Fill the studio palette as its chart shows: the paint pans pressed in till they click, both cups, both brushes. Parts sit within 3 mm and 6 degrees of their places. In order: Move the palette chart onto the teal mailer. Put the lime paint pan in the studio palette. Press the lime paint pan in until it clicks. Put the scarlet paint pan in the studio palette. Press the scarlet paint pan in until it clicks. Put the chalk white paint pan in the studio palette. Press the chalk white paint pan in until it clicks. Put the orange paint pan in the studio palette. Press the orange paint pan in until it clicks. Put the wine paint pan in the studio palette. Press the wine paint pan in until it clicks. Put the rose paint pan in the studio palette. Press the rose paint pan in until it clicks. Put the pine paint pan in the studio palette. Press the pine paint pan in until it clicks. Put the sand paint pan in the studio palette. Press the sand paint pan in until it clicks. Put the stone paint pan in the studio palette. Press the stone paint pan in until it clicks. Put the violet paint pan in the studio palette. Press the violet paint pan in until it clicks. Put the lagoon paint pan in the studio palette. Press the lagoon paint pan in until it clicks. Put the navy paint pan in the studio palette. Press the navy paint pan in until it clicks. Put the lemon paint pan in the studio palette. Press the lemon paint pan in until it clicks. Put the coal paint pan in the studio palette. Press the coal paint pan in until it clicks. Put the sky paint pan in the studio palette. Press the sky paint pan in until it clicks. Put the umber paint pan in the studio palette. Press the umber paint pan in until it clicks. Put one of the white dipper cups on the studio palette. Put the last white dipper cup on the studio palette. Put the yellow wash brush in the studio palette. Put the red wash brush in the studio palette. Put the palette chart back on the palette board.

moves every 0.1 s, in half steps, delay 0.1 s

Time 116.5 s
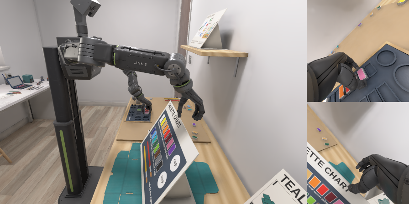C521 R533569396484599501597515520047t513509604i518569605m503569605r489569602l477571591e445515407 L491634542500600500400500501021t513486605i513442605m505462552r492464547l481465543e448566613

L499484502498500506500t500501500i500493500m500501507r500501505l501502505
L496470501498500514500t500498500i500499500m500500505r500500503l500500503
L471466499499500527500m500500504r500500502l500500502
L447476496501500535500r500500502l500500501e514480504
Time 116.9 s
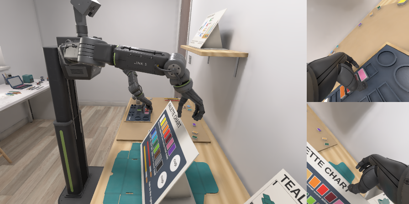C521 R533569396484599501597515520047t513509604i518569605m503569605r489569602l477571591e445515407 L490632542497600500400497501028t513489605i513432606m505464560r492466552l482467547e449565613

L449504497500500531500l500500501
L465528499r500500502
L484530500r500500502l500500501
Lr500500502l501501502
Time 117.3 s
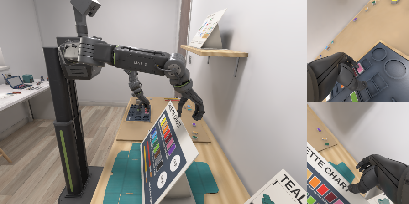C521 R532569396484599501597515520047t513509604i518569605m503569605r489569602l477571591e445515407 L484630541483598500402483501027t513488605i513432605m505464562r492466554l481466548e450563614

L491516504i501502500m500500501
L491506504i501503501
L493504504i501504501
Li501505501
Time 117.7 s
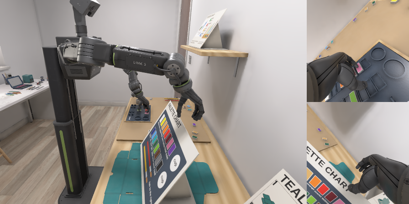C521 R532569396484599501597515520047t513509604i518569605m503569605r489569602l477571591e446515407 L484630541483599499401483501028t513488605i512430605m505464562r492466555l482467550e450564614

hold
Li501506500
hold
Li501507500
